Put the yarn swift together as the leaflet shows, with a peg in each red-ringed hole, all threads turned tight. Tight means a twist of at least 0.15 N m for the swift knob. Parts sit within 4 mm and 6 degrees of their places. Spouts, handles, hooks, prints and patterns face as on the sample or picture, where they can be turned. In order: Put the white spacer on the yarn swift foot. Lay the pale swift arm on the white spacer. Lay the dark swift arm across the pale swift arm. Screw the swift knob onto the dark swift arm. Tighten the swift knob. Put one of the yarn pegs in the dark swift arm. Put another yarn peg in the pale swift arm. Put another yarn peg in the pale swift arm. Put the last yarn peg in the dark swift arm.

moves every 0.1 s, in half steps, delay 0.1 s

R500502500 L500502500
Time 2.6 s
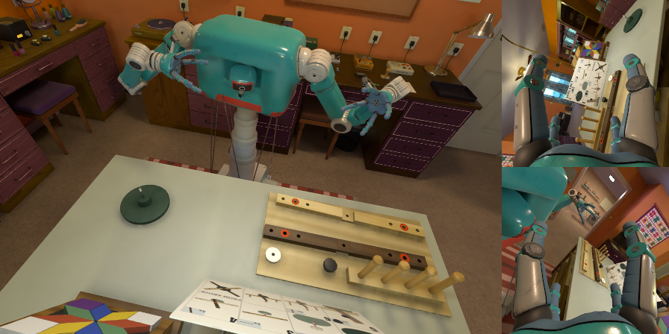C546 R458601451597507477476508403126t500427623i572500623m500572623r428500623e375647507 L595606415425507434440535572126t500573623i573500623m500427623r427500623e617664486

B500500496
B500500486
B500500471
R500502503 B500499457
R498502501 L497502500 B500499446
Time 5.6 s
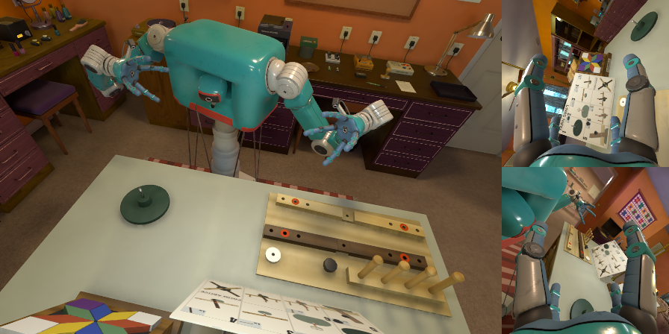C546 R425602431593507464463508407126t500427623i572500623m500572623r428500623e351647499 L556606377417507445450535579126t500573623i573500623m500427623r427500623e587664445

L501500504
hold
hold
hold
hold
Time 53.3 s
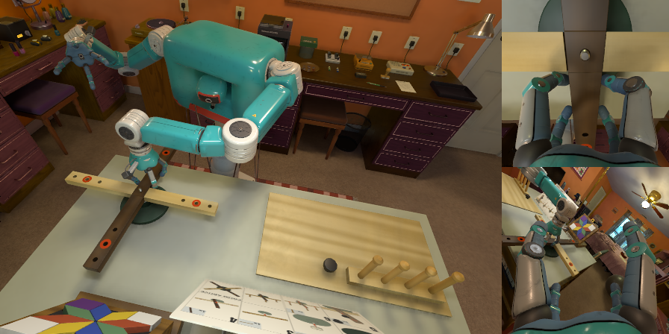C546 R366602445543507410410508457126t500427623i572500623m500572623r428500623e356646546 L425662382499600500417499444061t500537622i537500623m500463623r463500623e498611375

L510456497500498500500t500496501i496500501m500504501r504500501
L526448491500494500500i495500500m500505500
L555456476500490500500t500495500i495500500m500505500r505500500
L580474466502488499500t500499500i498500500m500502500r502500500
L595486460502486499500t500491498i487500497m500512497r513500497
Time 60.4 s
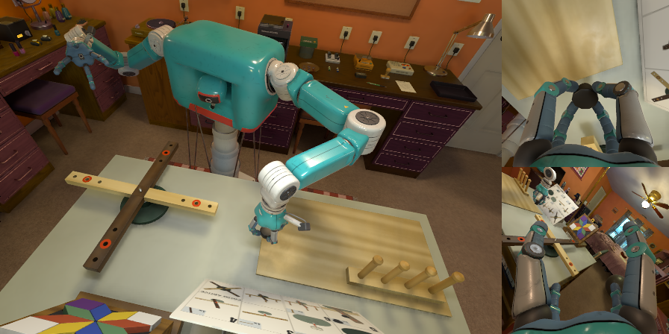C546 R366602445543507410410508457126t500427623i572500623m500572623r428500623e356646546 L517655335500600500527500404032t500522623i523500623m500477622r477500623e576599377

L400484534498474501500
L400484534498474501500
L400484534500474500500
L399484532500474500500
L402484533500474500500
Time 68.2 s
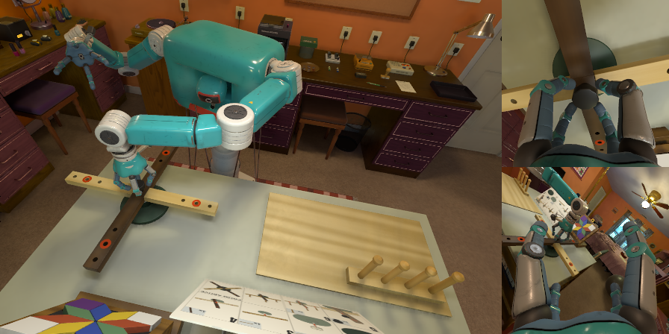C546 R366602445543507410410508457126t500427623i572500623m500572623r428500623e356646546 L422653367500600500592500538043t500528623i528500623m500472623r472500623e494600376

L501500502500426500500e500504500
L500500500498406501500
L500502500498396501500
L501500502498392501500
L501502502500394500500
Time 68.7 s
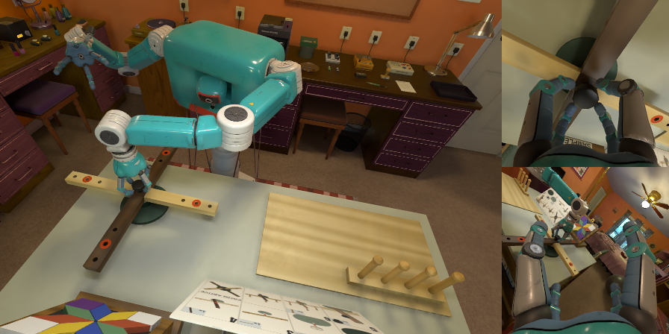C546 R366602445543507410410508457126t500427623i572500623m500572623r428500623e356646546 L422653367500600500528500596044t500529623i529500623m500471623r471500623e494601376

L501502502500394500500
L500502503497392500500
L500500503497394500500
L500500500498394501500
L500502500498394501500
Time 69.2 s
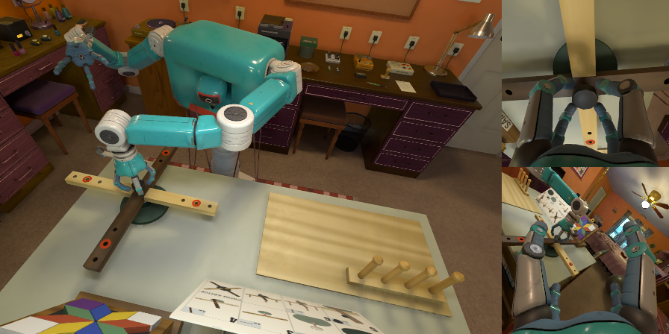C546 R366602445543507410410508457126t500427623i572500623m500572623r428500623e356646546 L422653367500600500443500582044t500529623i529500623m500471623r471500623e494601376

L501502502500392500500
L501502502500394500500
L501500502498394501500
L500500500497392500500e501506502
L500502500500394500500
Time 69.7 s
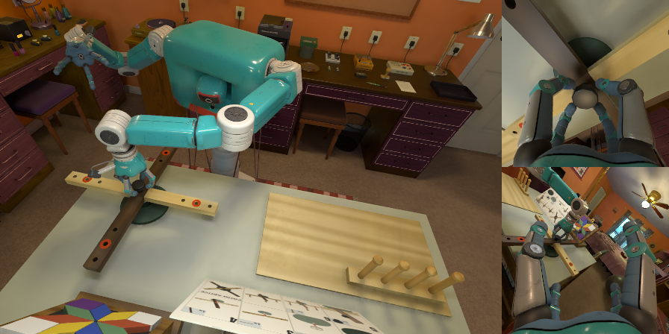C546 R366602445543507410410508457126t500427623i572500623m500572623r428500623e356646546 L422653367500600500400500496044t500529623i529500623m500471623r471500623e494601376

L501504502500394500500
L501502502497394500500
L501500502497392500500
L501500502498392501500
L501502502500394500500
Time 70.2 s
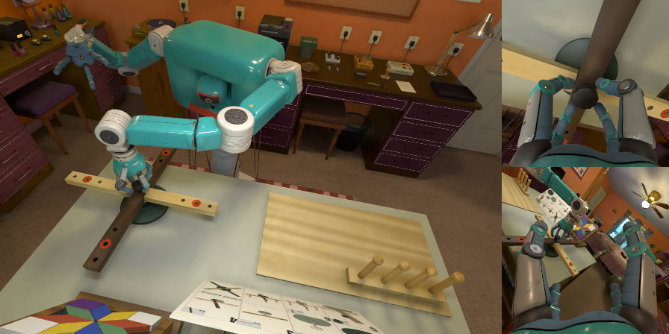C546 R366602445543507410410508457126t500427623i572500623m500572623r428500623e356646546 L422653367500600500459500409044t500529623i529500623m500471623r471500623e494603376

L501502502500394500500
L501502502500394500500
L500502500497392500500
L500500500497394500500
L500500503498396501500
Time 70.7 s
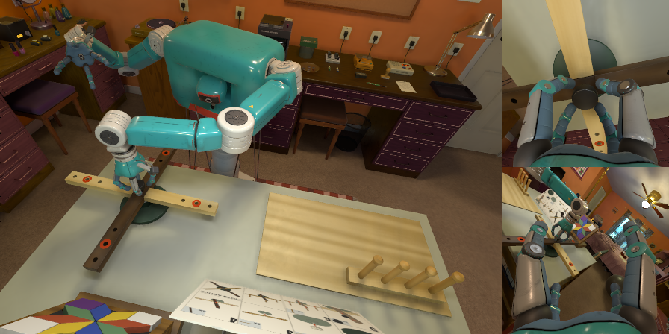C546 R366602445543507410410508457126t500427623i572500623m500572623r428500623e356646546 L422653367500600500546500411044t500529623i529500623m500471623r471500623e494604376

L501502502500398500500t500496500i496500500m500503500r504500500
L501502502500416500500t500495500m500504500r505500500
L501500502500438500500t500495500i496500500
L501500502500468500500t500495500i495500500m500504500r505500500
Lt500501500m500504500r505500500
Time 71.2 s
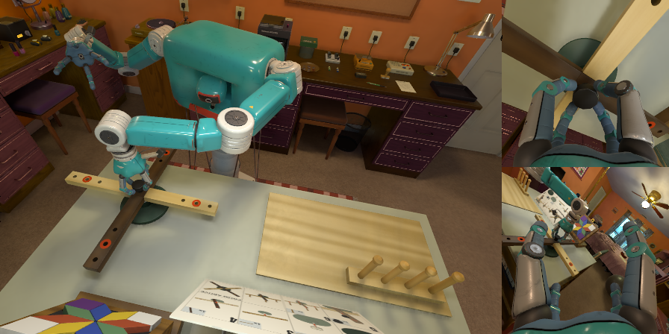C546 R366602445543507410410508457126t500427623i572500623m500572623r428500623e356646546 L422653367500600500595500468036t500524623i525500623m500475623r475500623e494604376

L500502503500498500500t500501500i501500500r501500500
Lt500495498i494500498m500504499r506500498
Lt500490497i488500495m500510496r512500495
L501502502m500511495
L501502502500504500500r512500495
L500502500500524500500t500492497m500510496
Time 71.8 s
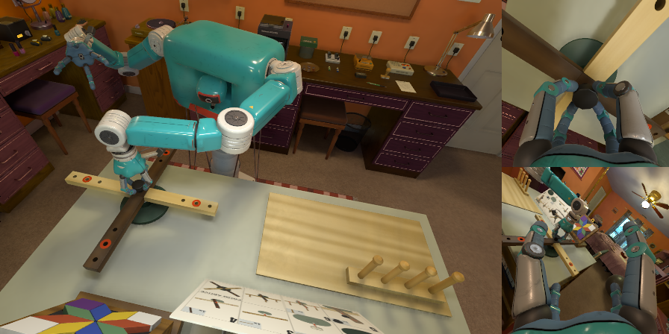C546 R366602445543507410410508457126t500427623i572500623m500572623r428500623e356646546 L422653367500600500595500469033t500523623i523500623m500477622r477500623e494604376

L500502500500546500500
L501502502500574500500
L501502502501596502500
L501502502501604502500
L501502502500606500500
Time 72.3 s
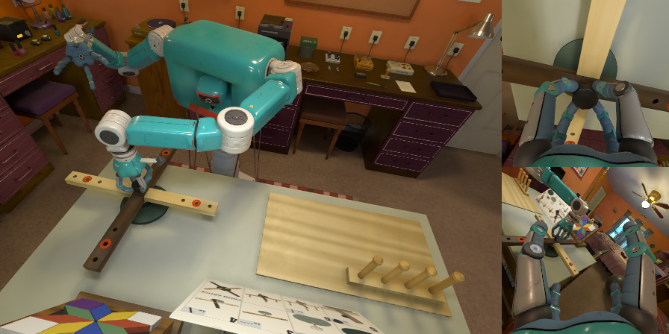C546 R366602445543507410410508457126t500427623i572500623m500572623r428500623e356646546 L422653367500600500559500419033t500523623i523500623m500477622r477500623e494603376

L500502500500606500500
L500502500502606499500
L501502502502606499500
L501502502500606500500
L501502502501606502500
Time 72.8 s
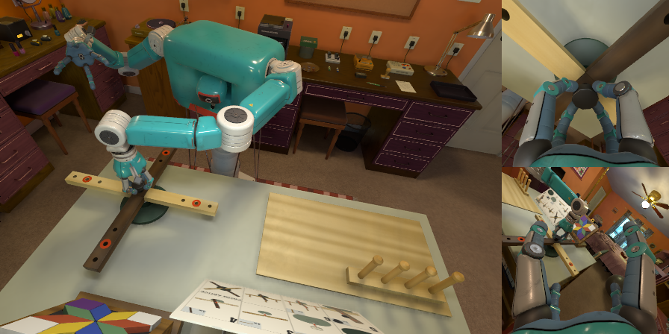C546 R366602445543507410410508457126t500427623i572500623m500572623r428500623e356646546 L422653367500600500473500404033t500523623i523500623m500477622r477500623e494602376

L501502502502606499500
L501502502502606499500
L501502502502608499500
L501502502500608500500t500491496i488499495m500511496r512499495
L500502500500608500500i487499495r513499495
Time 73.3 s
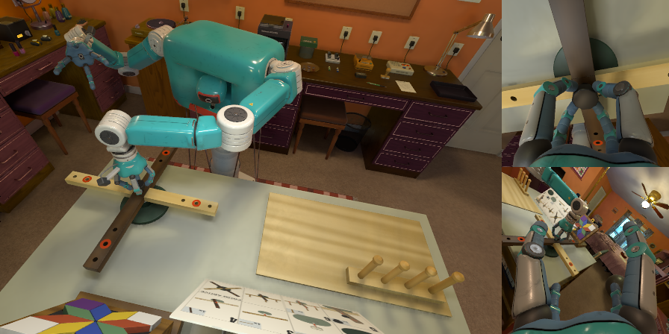C546 R366602445543507410410508457126t500427623i572500623m500572623r428500623e356646546 L422653367500600500404500470033t500523623i523500623m500477622r477500623e494602376

L500502500502608499500i487499495m500512495r513499495
L501502502502606499500t500490496i487499495m500513495r514499494
L501502502503606500500i487498495r514498494
L500502500503606500500i487498494r514498494
L500502500500606500500i487498494r514498494
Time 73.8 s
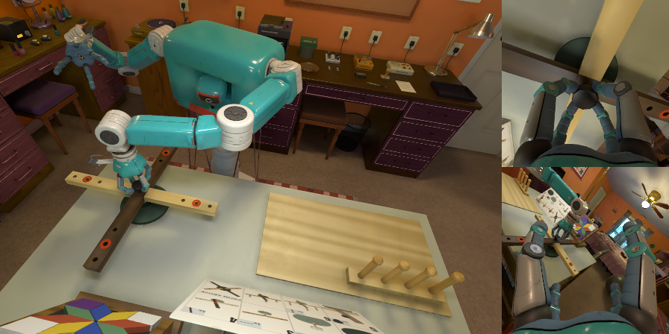C546 R366602445543507410410508457126t500427623i572500623m500572623r428500623e356646546 L422653367500600500431500572032t500523623i523500623m500477622r477500623e494601376

L501502502500606500500i487498495r514498494
L500502500500606500500i487498495r514498494
L500502500502606499500i487498495r514498494e501502502
L500502500502606499500i486498495r515498494
L500502500500606500500t500489495i485498494m499514494r516498493
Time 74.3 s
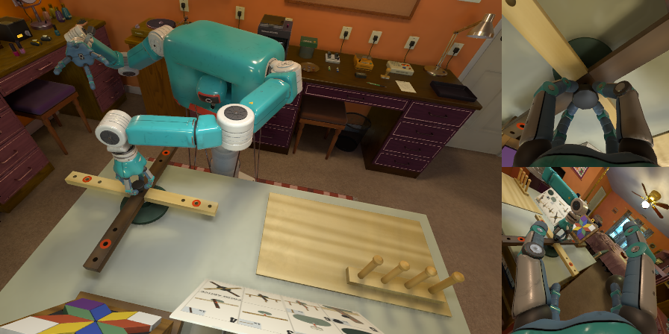C546 R366602445543507410410508457126t500427623i572500623m500572623r428500623e356646546 L422653367500600500523500597032t500523623i523500622m500477622r477500623e494601376

L500502500500608500500i485498494m499515494r516498493
L500502500500604500500i485498494r516498493
L500502500502584499500i485498494m499515494r516498493
L500502500502562499500t500491496i488498495m499511495r512498495
L501502502500534500500t500497499i496499499m500504499r504499499
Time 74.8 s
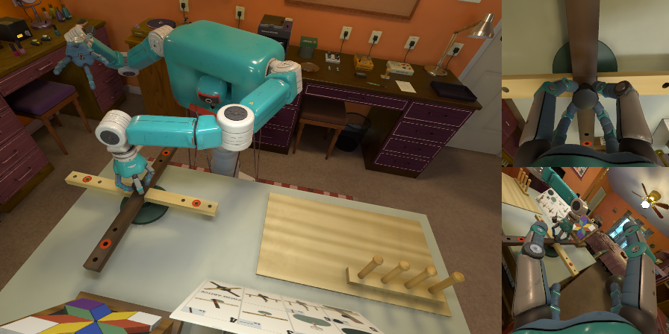C546 R366602445543507410410508457126t500427623i572500623m500572623r428500623e356646546 L422653367500600500590500544032t500523623i523500623m500477622r477500623e494601376

Lt500501500i501500500m500499500r499500500
Lt500502500i502500500m500498500r498500500
Lt500503500i503500500m500497500r497500500
Lt500503500i503500500m500497500r497500500
hold
Lt500502500i502500500m500498500r497500500
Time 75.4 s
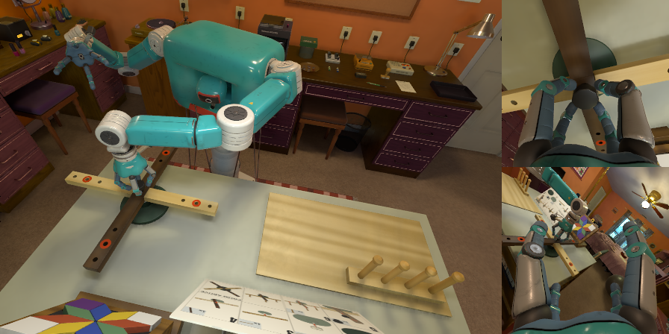C546 R366602445543507410410508457126t500427623i572500623m500572623r428500623e356646546 L422654367500600500594500535040t500527623i527500623m500473623r473500623e494601376

L500500500500496500500i502500500
L500500500500478500500t500501500m500499500
L500500503500454500500t500501500
L500502503498426501500m500499500
L501502502498406501500
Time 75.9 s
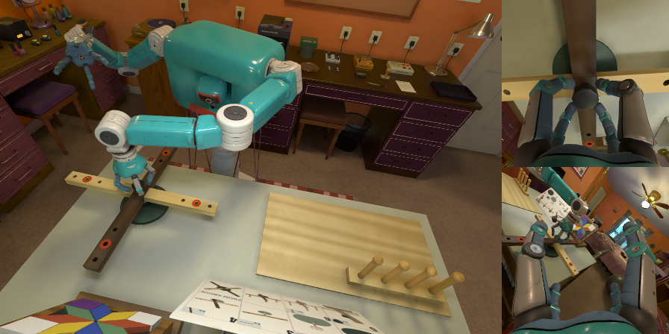C546 R366602445543507410410508457126t500427623i572500623m500572623r428500623e356646546 L422653367500600500577500564044t500529623i529500623m500472623r471500623e494601376

L503502500500398500500
L501500502500392500500
L500500500497392500500
L500500500497392500500
L501502502498394501500
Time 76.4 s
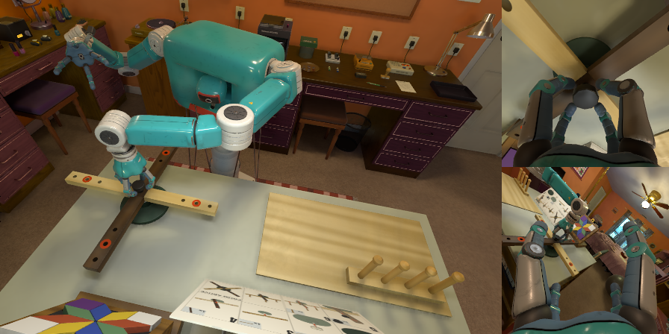C546 R366602445543507410410508457126t500427623i572500623m500572623r428500623e356646546 L422653367500600500499500600044t500529623i529500623m500471623r471500623e494601376

L501502502498394501500e504506499
L501502502500394500500
L501502502500392500500
L500500500498392501500
L500500500497394500500
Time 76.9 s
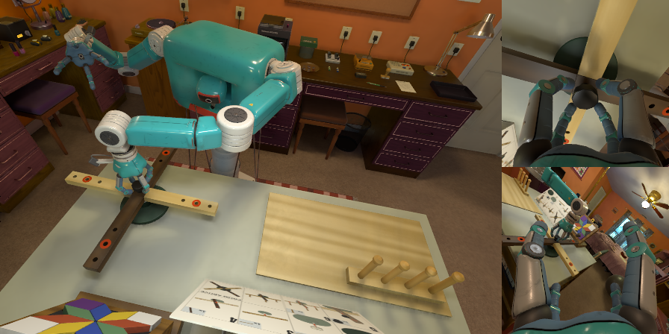C546 R366602445543507410410508457126t500427623i572500623m500572623r428500623e356646546 L422653367500600500415500553044t500529623i529500623m500471623r471500623e494602376

L501502502497392500500
L501502502498394501500
L501502502498394501500
L501500502500394500500
L500502503500392500500
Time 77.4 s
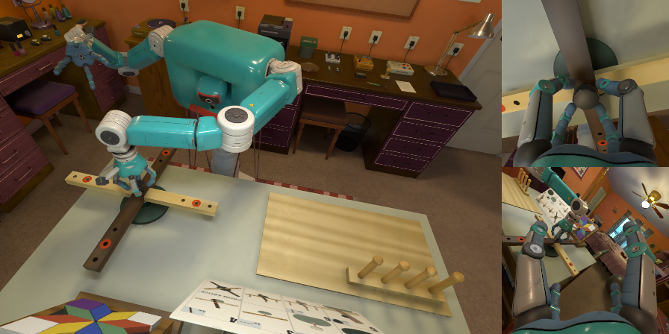C546 R366602445543507410410508457126t500427623i572500623m500572623r428500623e356646546 L422653367500600500414500449044t500529623i529500623m500471623r471500623e494602376

L500502500498394501500
L500502500498392501500
L501500502500394500500
L501502502500394500500
L501502502499394498500e497506502
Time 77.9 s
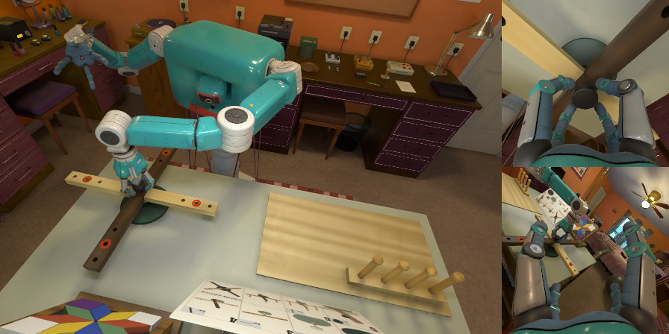C546 R366602445543507410410508457126t500427623i572500623m500572623r428500623e356646546 L422653367500600500487500401044t500529623i529500623m500471623r471500623e494602376

L501502502499394498500
L500502500498394501500
L501500502498394501500
L501500502500398500500t500496500i496500500m500503500r504500500
L500500500500418500500t500495500m500504500r505500500
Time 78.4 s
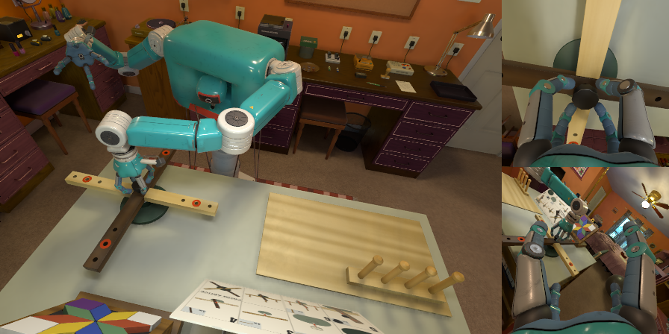C546 R366602445543507410410508457126t500427623i572500623m500572623r428500623e356646546 L422653367500600500576500436044t500529623i529500623m500471623r471500623e494604376

L498502501499440498500i496500500r505500500
L501502502499468498500t500495500i495500500m500504500r505500500
L501502502498488501500t500499500m500504500r505500500
Lt500501500i501500500m500504500r501500500
Lt500496498i494500497m500505498r506500497
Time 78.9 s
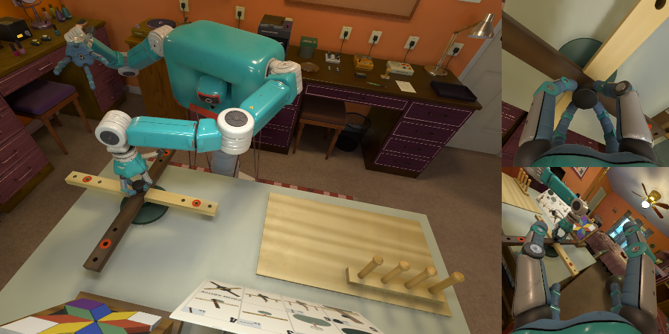C546 R366602445543507410410508457126t500427623i572500623m500572623r428500623e356646546 L422653367500600500595500469035t500524623i525500623m500475623r476500624e494604376

Lt500491496i488500495m500511495r512500494
Lt500487495i482500493m500515493r517500492
L501500502500504500500
L501500502500524500500
L501500502500546500500i484500494m500515494
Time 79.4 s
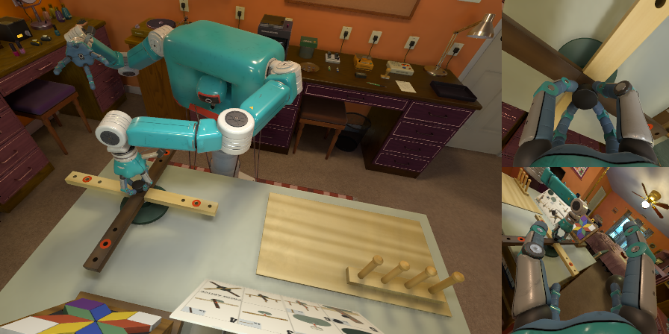C546 R366602445543507410410508457126t500427623i572500623m500572623r428500623e356646546 L422654367500600500592500462032t500523623i523500623m500477622r477500623e494604376

L501502502500574500500
L501502502502596499500
L501502502502604499500
L501502502500606500500
L501502502501606502500
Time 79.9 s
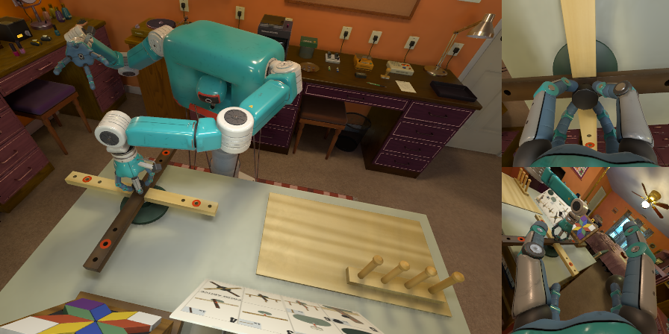C546 R366602445543507410410508457126t500427623i572500623m500572623r428500623e356646546 L422654367500600500532500405032t500523623i523500623m500477622r477500623e494603376

L501502502503606500500
L501502502502606499500
L501502502500608500500
L501502502500606500500
L501502502500606500500
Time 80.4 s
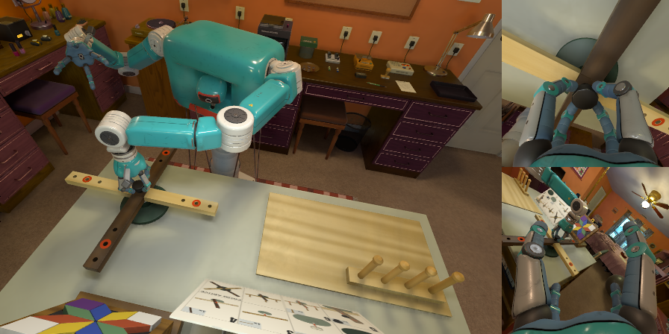C546 R366602445543507410410508457126t500427623i572500623m500572623r428500623e356646546 L422654367500600500445500416032t500523623i523500623m500477622r477500623e494603376

L501502502502608499500
L503502500503608500500
L500502500503606500500
L500502500500604500500
L500502500500606500500
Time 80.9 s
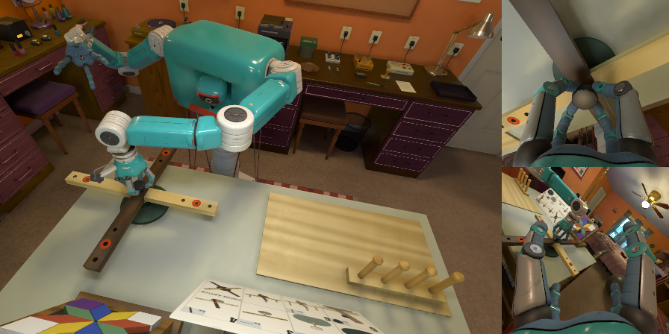C546 R366602445543507410410508457126t500427623i572500623m500572623r428500623e356646546 L422654367500600500400500501032t500523623i523500623m500477622r477500623e494602376

L500502500502606499500
L500502500502608499500
L500502500500606500500
L500502500501606502500
L500502500502606499500
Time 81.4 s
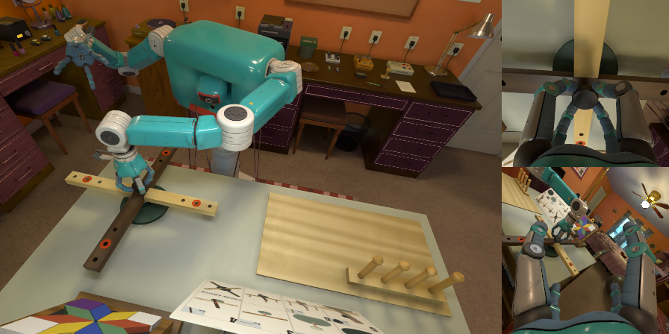C546 R366602445543507410410508457126t500427623i572500623m500572623r428500623e356646546 L422654367500600500446500584032t500523623i523500623m500477622r477500623e494601376

L500502500502608499500
L500502500502606499500
L500502500500608500500
L500502500500608500500
L500502500502606499500
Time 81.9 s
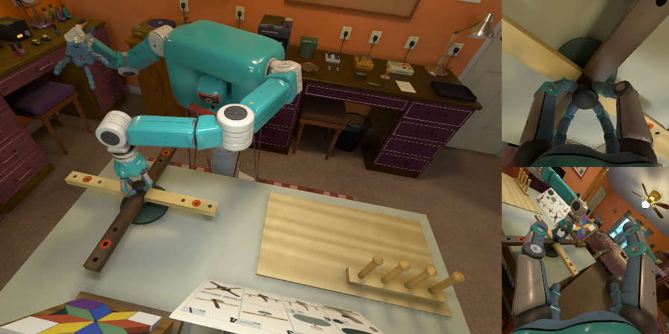C546 R366602445543507410410508457126t500427623i572500623m500572623r428500623e356646546 L422654367500600500543500590032t500523623i523500623m500477622r477500623e494601376

L500502500502602499500
L500502500500584500500
L501502502500562500500t500492497i488501495m500511496r512501496
L500504503500534500500t500497499i496500499m500504499r504500499
Lt500501500i501500500m500499500r499500500
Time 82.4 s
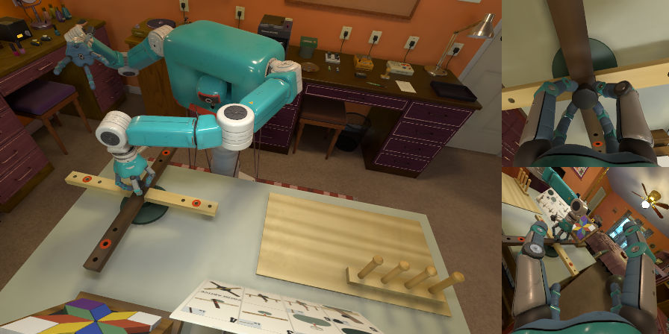C546 R366602445543507410410508457126t500427623i572500623m500572623r428500623e356646546 L422654367500600500593500536033t500523623i523500623m500477623r477500623e494601376

Lt500502500i502500500m500498500r498500500
Lt500503500i503500500m500497500r497500500
Lt500503500i503500500m500497500r497500500
L500502500t500503500i503500500
Lr498500500
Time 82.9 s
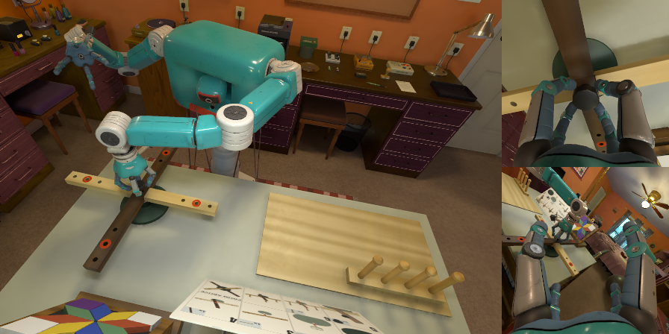C546 R366602445543507410410508457126t500427623i572500623m500572623r428500623e356646546 L422654367500600500594500535041t500527623i527500623m500473623r473500623e494601376

L501500502500496500500m500499500r498500500
L501500502500478500500t500501500i501500500m500499500
L501498502500454500500m500499500e500502500
L501498502498426501500
L501502502497404500500m500499500
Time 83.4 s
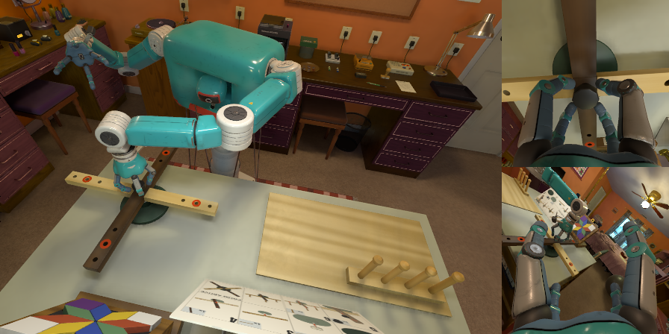C546 R366602445543507410410508457126t500427623i572500623m500572623r428500623e356646546 L422654367500600500583500556044t500529623i529500623m500472623r471500623e494601376

L500502500497396500500
L500500500500394500500
L501500502498394501500
L501502502498394501500
L501502502498394501500
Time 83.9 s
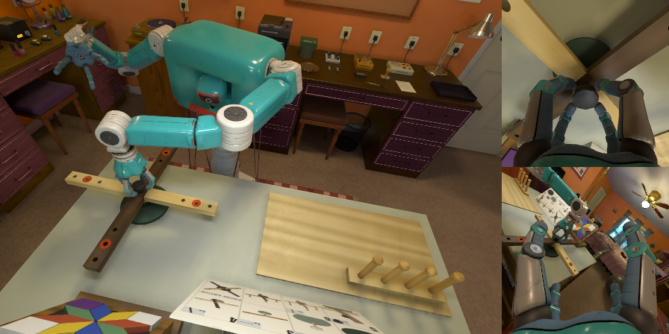C546 R366602445543507410410508457126t500427623i572500623m500572623r428500623e356646546 L422654367500600500499500600044t500529623i529500623m500471623r471500623e494601376

L500502500500394500500
L500502500500392500500
L501500502498392501500
L501500502497394500500
L501502502500394500500
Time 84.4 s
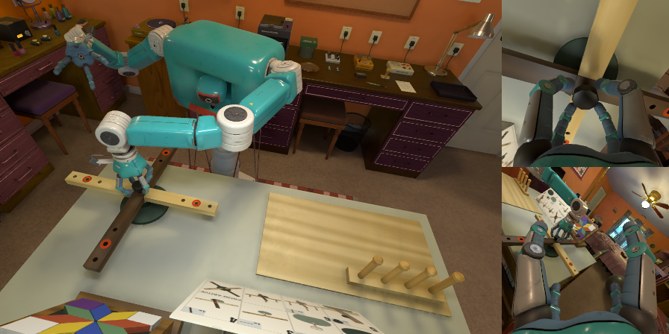C546 R366602445543507410410508457126t500427623i572500623m500572623r428500623e356646546 L422654367500600500411500545044t500529623i529500623m500471623r471500623e494601376

L501502502498394501500e502506499
L501502502498394501500
L501500502500394500500
L500500500499392498500
L500502500499392498500
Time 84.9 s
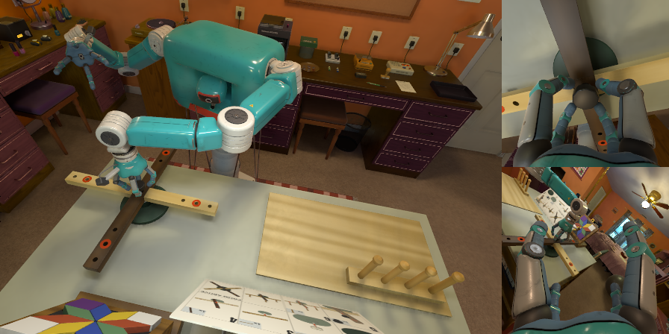C546 R366602445543507410410508457126t500427623i572500623m500572623r428500623e356646546 L422654367500600500409500458044t500529623i529500623m500471623r471500623e494603376

L501502502498394501500
L501502502498394501500
L501502502498394501500
L501502502499392498500
L501500502500394500500
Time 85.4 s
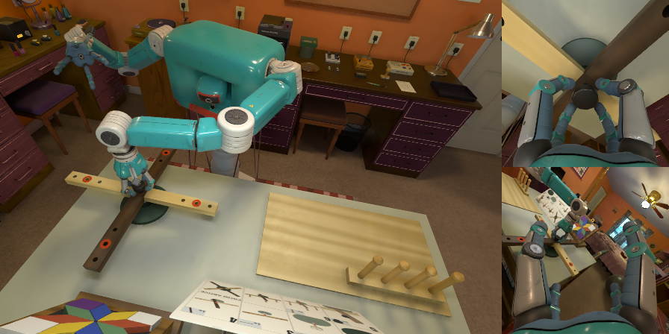C546 R366602445543507410410508457126t500427623i572500623m500572623r428500623e356646546 L422654367500600500497500400044t500529623i529500623m500471623r471500623e494603376

L498500501498394501500
L500502500498392501500
L501502502500392500500
L501502502500396500500t500496500i496500500m500504500r504500500
L501500502499416498500t500495500i495500500r505500500
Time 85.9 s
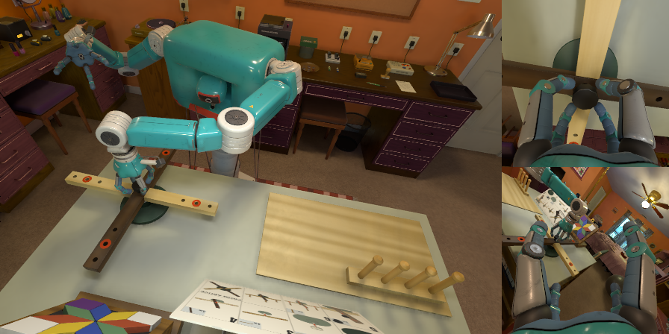C546 R366602445543507410410508457126t500427623i572500623m500572623r428500623e356646546 L422654367500600500582500443043t500528623i528500623m500471623r472500623e494604376

L501500502499440498500m500505500r505500500
L500502500500468500500t500495500i495500500m500505500r505500500
Lt500495500i495500500m500505500r505500500
L500502503t500499499i498500499m500501499r502500499
Lt500495498i492500497m500508497r508500497
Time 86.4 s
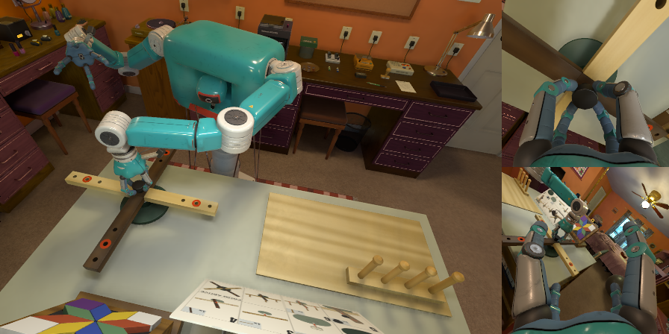C546 R366602445543507410410508457126t500427623i572500623m500572623r428500623e356646546 L422654367500600500595500468034t500524624i524500624m500476623r476500624e494604376

Lt500491496i486500494m500514494r514500494
Lt500492497i488500495m500511496r512500495
L501502502498504501500
L501502502500522500500
L501502502500548500500
L501502502500576500500
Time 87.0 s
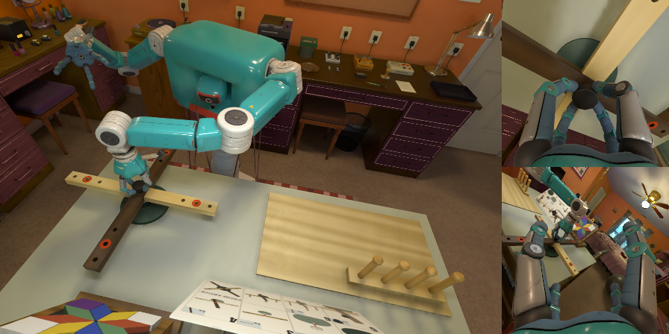C546 R366602445543507410410508457126t500427623i572500623m500572623r428500623e356646546 L422654367500600500590500457033t500523623i523500623m500477623r477500623e494604376

L501504502500598500500e497502500
L501504502502608499500
L501504502502610499500
L501504502502610499500t500491496i487500495m500513495r514500494
L501504502503610500500t500490496i485500494m500514494r515500494
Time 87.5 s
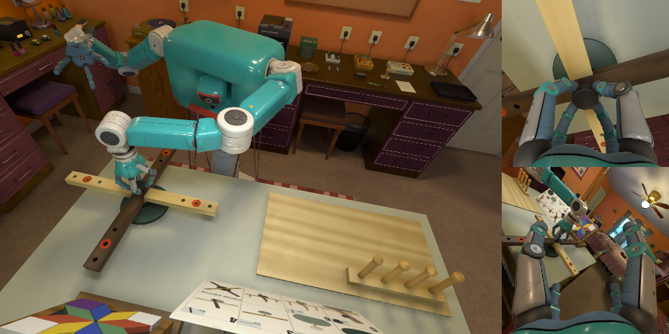C546 R366602445543507410410508457126t500427623i572500623m500572623r428500623e356646546 L422654367500600500519500402033t500523623i523500623m500477623r477500623e494604376

L501504502503612500500t500489495i484500493m500515493r516500493
L501504502500612500500
L501504502500610500500m500515494
L501504502502610499500
L501504502502610499500
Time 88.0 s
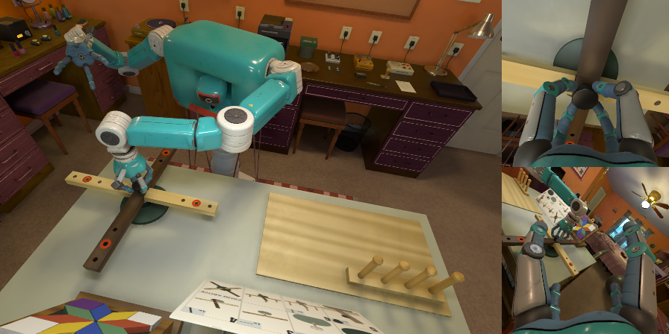C546 R366602445543507410410508457126t500427623i572500623m500572623r428500623e356646546 L422654367500600500419500442032t500523622i523500623m500477622r477500623e494603376

L501504502500610500500
L501504502501608502500
L500504500503610500500
L500504500502610499500
L500504500500610500500
